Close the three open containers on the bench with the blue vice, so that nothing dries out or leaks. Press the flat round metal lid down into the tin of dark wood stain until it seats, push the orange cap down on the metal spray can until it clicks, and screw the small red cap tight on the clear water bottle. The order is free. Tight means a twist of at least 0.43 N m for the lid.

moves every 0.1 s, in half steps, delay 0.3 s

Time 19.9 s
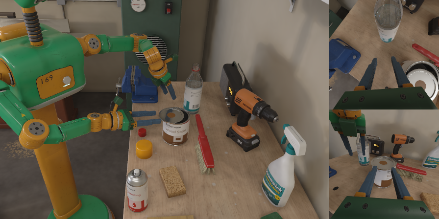C537 R499666459588526539541500409042e411637401 L512668498531591529568500427042e476621527

R496498500496500509500
hold
R496500500501500502500
hold
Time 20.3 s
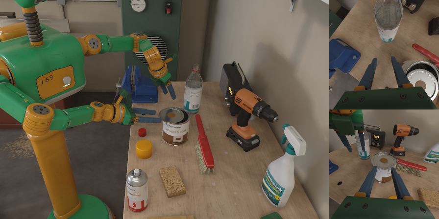C537 R499666459585537537540500409042e416625400 L512668498531591529568500427042e476621527

hold
hold
Re495514499
Re490532499
R496500498e486540499
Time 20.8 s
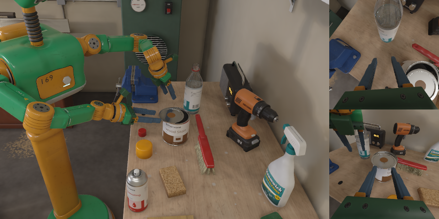C537 R499667459585537538541500409042e416625400 L512668498531591529568500427042e476621527

Re483542503
Re483542507
R500506500e489536513
R508516505e498526520
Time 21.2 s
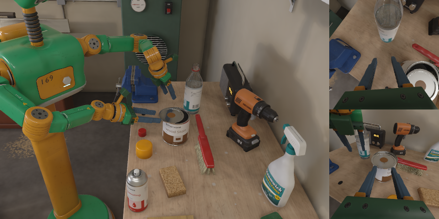C537 R499666459585537538541500409042e413633400 L512668498531591529568500427042e476621527

R516516507e508514525
R519508509
R521502508
R520500507
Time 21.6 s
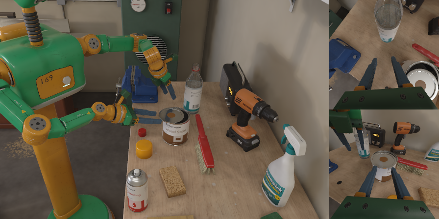C537 R500668460585537538541500409042e412639404 L512668498531591529568500427042e476621527

R516498507 L499492491500502500500
R506496503 L505476469500506500500e519502473
R495498496498502501500 L509466453500512500500e525488464
R473498486497502506500 L513472451499522498500e519484473
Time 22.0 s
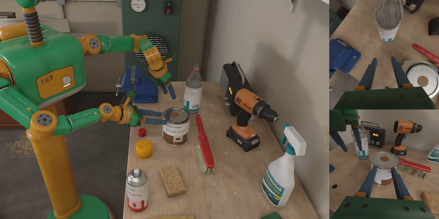C537 R506669462585537538541500409042e415637408 L512667497531591529567500426042e476622527

R454498476497500511500 L509486453499532498500e511486484
R455506471494502517500 L508494458499538498500e506498490
R464518470490504527500 L507498461499538498500e504504491
R467524471488504530500 L508502463500538500500e503502494
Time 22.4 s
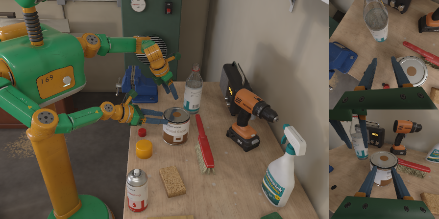C537 R502669459583542537540500408042e414635403 L515662487535591523555500416042e480620520

R468526470487504533500 L510502462500538500500
R468526470489504532500 L507502461499538498500
R467524468488504530500 L506500462499538498500
R466524469486504531500 L506500462500538500500
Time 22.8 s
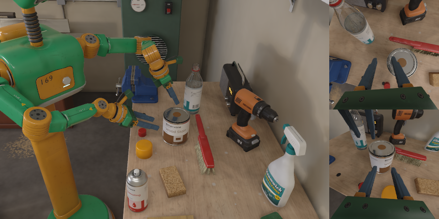C537 R495673453575559531537501407042e416625399 L517662479540591514532501405042e481620518

R467522471488504530500 L506502462500536500500
R470520476490504527500 L504502467497530499500
R475514482493502520500 L503500473497524499500
R482510490496500514500 L500500484499516498500
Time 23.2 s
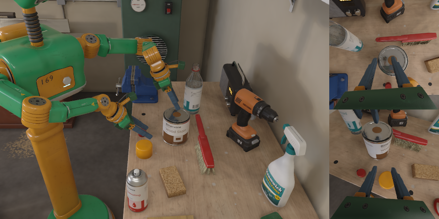C537 R489679446560577522534500406042e417616399 L519663471542591502504501400042e482621517

R489504493497500506500 L498500492500508500500
L497498499500502500500
hold
hold
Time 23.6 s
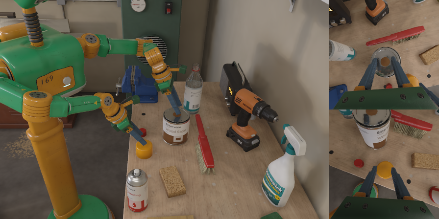C537 R485682442549586517533500406042e418615400 L520663466542591495488500401042e482621516

L497500499
R497500499500502500538 L497502499
L496514500
L496524500
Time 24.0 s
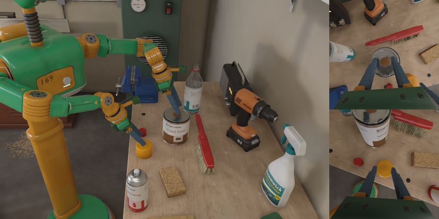C537 R485682442549586516533500405042e418615400 L520663466542591495488500401042e482621517

L496524500
L497520499
L497518499
L497524499
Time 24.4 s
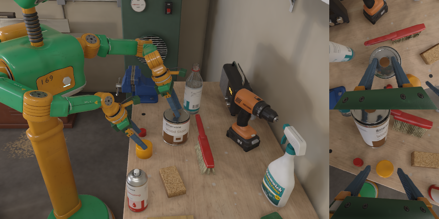C537 R485682442549586516532500405080e418615400 L520667466542591495488500401042e481622517

R502502499 L497526499
hold
hold
hold
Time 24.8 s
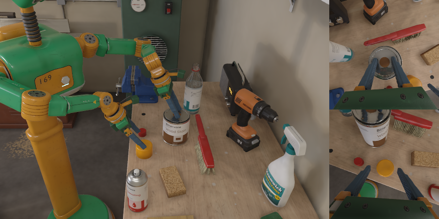C537 R484682442549586516532499405080e418615401 L520668466544589494488500401042e481623517

hold
R504502500
R508502498
hold
R503502498
hold
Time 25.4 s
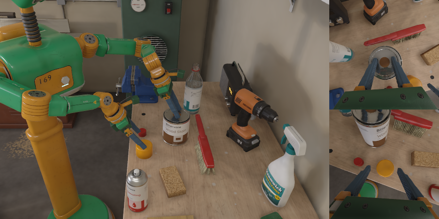C537 R485682442549586516532499405080e418615401 L520668466544589494488500401042e481623517

hold
R516536500 L497510499
R526568501 L497494499
R519568501 L497482499
R504552500 L496474500
R496530500 L491476501
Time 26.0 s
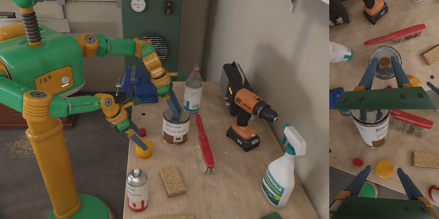C537 R487687442549586516532500405080e420621404 L520667466543590495488500401042e481622517

R495512499 L491486501
R495504499500500500500
L500500500
R498500501
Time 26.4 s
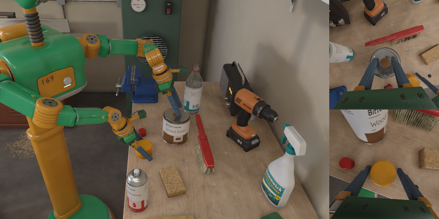C537 R490697442549586517532500405080e420626407 L520663466542591495488500401042e482621517

hold
hold
hold
R493498500
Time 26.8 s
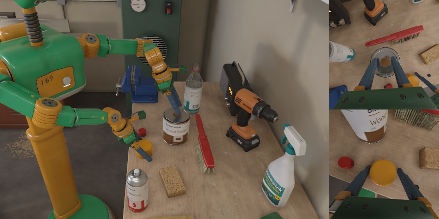C537 R490697442549586517532500405080e420626407 L521663466542591495488500401042e482621516

R491498501 L495498499
R491498501 L493498500
hold
hold
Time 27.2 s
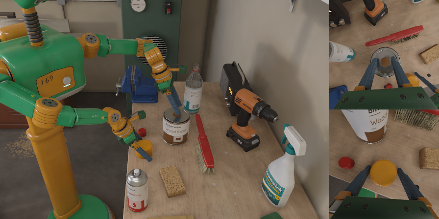C537 R489697442549586517532500405080e420626407 L520663466542591495488500401042e482621516

R496500500
hold
R496500500500500500480 L498482504500500500510
L502450511
L508430530500498500500
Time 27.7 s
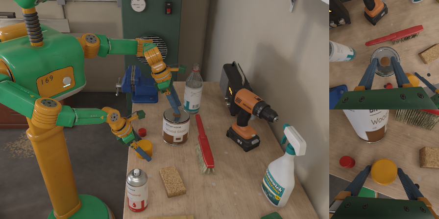C537 R489697442549586517532500405078e420626407 L520662466542591495488500401042e482621517

L515426556500496500500
R496480500 L521428576502496499500
R496444498 L524432581502496499500
R489422481500508500500 L525438585502494499500
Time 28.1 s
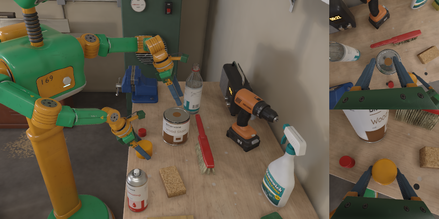C537 R489697442549586517532500405062e420626407 L522650473542591495489499401052e481616519

R479416457500518500500e484438456 L525446590502494499500
R471420436502524499500 L526456591502494499500
R468426426500528500500 L529468597503494498500
R466428423500530500500 L530478594503494498500
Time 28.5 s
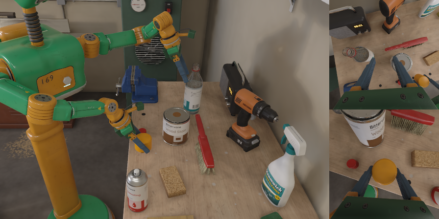C537 R486680435550586512524500403062e418615400 L529635494541591496492499400052e478612526

R465430421500530500500 L525486583503494498500
R465430421501532502500 L516490558
R464428419501532502500e458452476 L506494529
R467436424498528501500 L499498510
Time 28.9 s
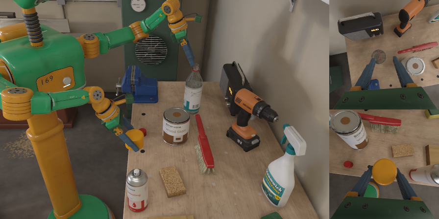C537 R480666421552585502505500400062e408604389 L535631510541591497495499400052e475610529

R471444436498526501500 L498498504
R479462457500518500500
R490482478500510500500 L498500501
R495494491
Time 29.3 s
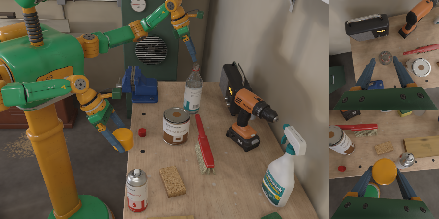C537 R474652405551586491483500401062e399596384 L536630514542591498496500400052e475609529

hold
hold
hold
R516506472 L502516496
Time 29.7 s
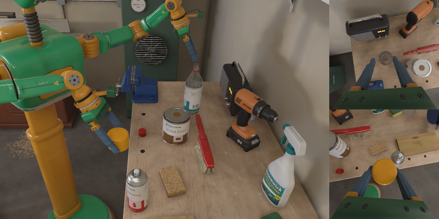C537 R473650402550586489479500402062e397595383 L536630514542591499496500400052e475609529

R538512445 L510534494
R552518430 L510538494
R556522425 L504534495
R542534441 L499528498
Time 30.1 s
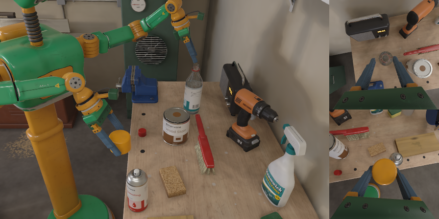C537 R477651396550586489479500402062e399597383 L538634514542591499496501400052e474610530

R523542464 L494520501
R509542483 L492512502
R499540494497500499497 L494506501
R495534499
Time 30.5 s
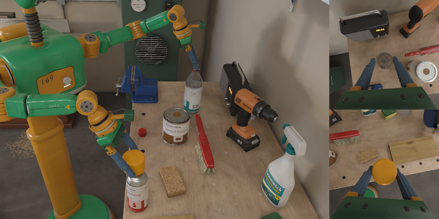C537 R487658384550586490479501402062e405605386 L539641513542591499496501400052e472609533

R496526500
R496516500
hold
hold
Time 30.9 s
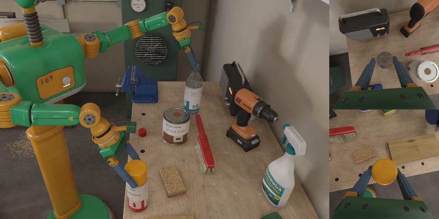C537 R488665384551585489479500402064e406608386 L539641514542591499496500400052e471609534

hold
hold
hold
L497498495
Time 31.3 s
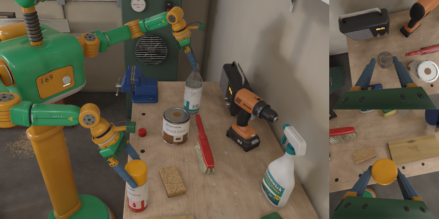C537 R488665384551585489479500402064e406609386 L539642514542591499496500400052e472609533

L499498494
hold
hold
hold
R494516497
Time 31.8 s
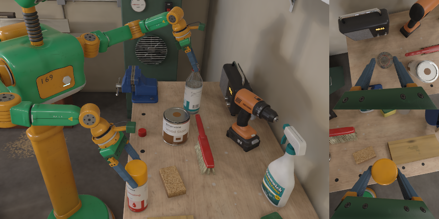C537 R488665384551585489479500402065e406609386 L539641513542591499496500400052e472610533

R494520497
R494522497e508504505
R495524499e506500506
Re508506505
R494520497
R494512497
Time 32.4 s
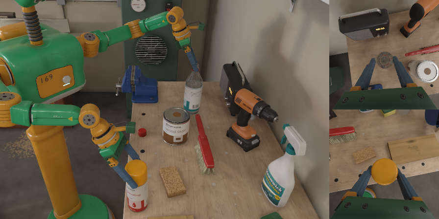C537 R488665384552585489479499402065e406608386 L539641514542591499496500400052e472609533

R494504497
R494494497
R494488497
R496482500
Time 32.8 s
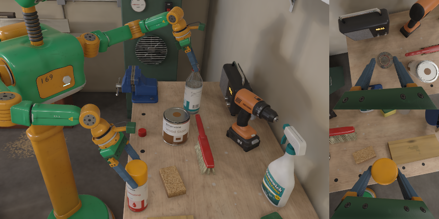C537 R487665384551585489479500402064e406608386 L539642513542591499496500400052e472610533

R496482505
R494488506
L496500500
hold
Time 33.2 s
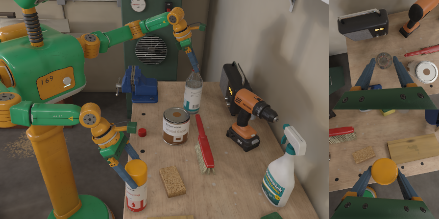C537 R487663383550586489479500402064e406607386 L539641513542591499496501400052e471609533

R496498498
hold
hold
L495500503
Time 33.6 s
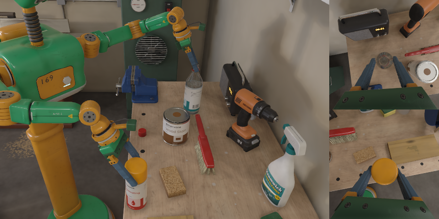C537 R487662383550586489479500402064e406606386 L539641513542591499496501400052e472609533

R495502503
R494508501
R496512500
R496514500
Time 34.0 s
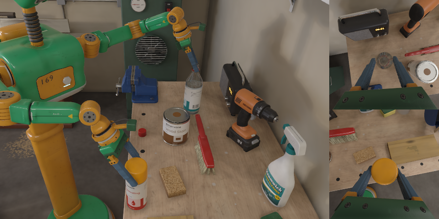C537 R487663383550586489479500402064e406607386 L539642513542591499496500400052e471609533

R496510500
hold
hold
hold
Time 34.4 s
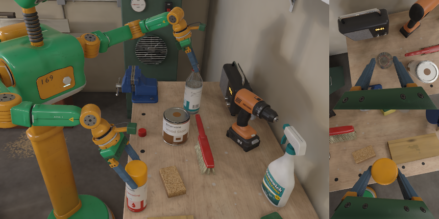C537 R487665383551586489479500402064e406608386 L539641513542591499496500400052e471609533

R496504500501502502516 L497498499500500500496
L497498499
R497502499500500500500 L497500499500500500496
hold
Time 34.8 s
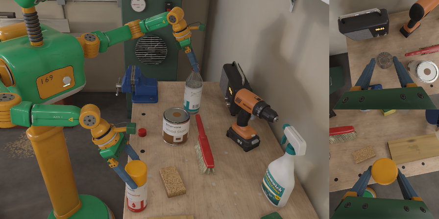C537 R487666383550586489479500402079e406608386 L539641513542591499496500400048e472609533

L496498500499500498496
hold
L496500500500500500496
hold
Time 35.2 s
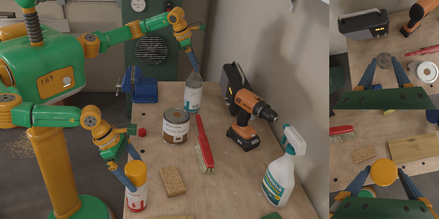C537 R487666383550586489479500402080e406608386 L539641513542591498496500400040e471609533

L497500499500500500496
hold
L495498499500500500496
hold
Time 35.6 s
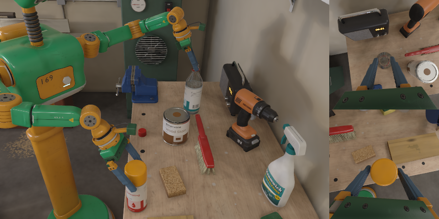C537 R487666383550586489479500402080e406608386 L539642513542591498496500400032e472609533

L496498500500500500496
hold
hold
hold
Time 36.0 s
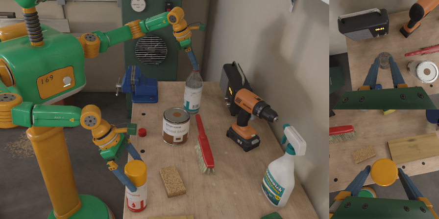C537 R487666383550586489479500402080e406608386 L539642513542591498496500400029e472609533

hold
hold
L494498501
hold
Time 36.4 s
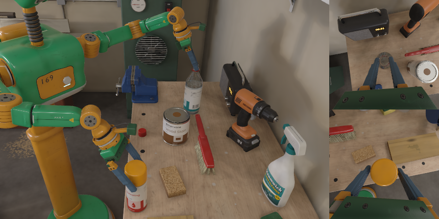C537 R487666383550586489479500402080e406608386 L539642513542591498496500400029e472609533

hold
hold
R494494501 L493494500
R494482501e504480502 L493480500e503484498
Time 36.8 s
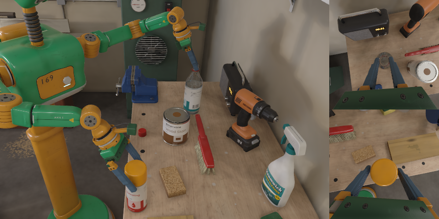C537 R487666383550586489479500402080e406608386 L539642513542591498496500400029e471609534

R496466500e505464504 L494462501e502466499
R493456500e505458504 L493450500e503458498
R493456500e505460504 L492448498e504460495
R495464499e506466506 L494458497e502464496
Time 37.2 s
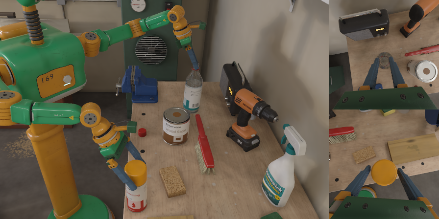C537 R488662383550586489479500402080e406604386 L539638513542591498496500400029e471605534

R496482500 L496478500e500480500
Le502496499
R496500500
L495494499
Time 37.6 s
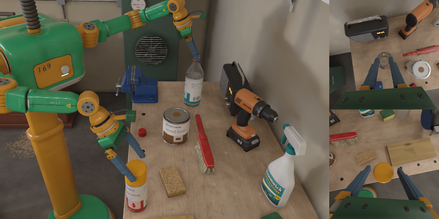C537 R487655383550586489479500402080e406596386 L539630513542591498496500400029e471598534

hold
L492494498
L477494488499508498500
L455496475499522498500
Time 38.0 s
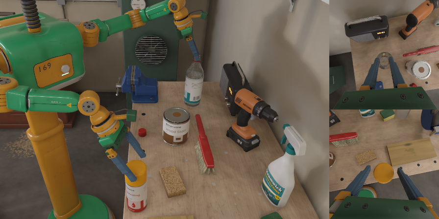C537 R488655383550586489479500402080e406596386 L539630513542591498496500400029e471598533

L438496465500530500500
L426496457501534502500
L424496454501538502500
L425498456500538500500e472500519
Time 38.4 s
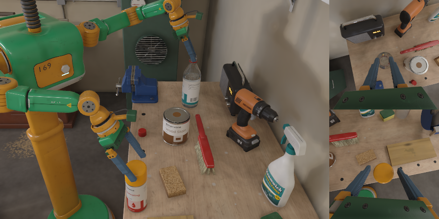C537 R488655383550586489479500402080e406596386 L532630509542590492483500401029e466595538

L427498455500538500500e476502514
L428496456501538502500
L428496456501538502500
L428496452500538500500
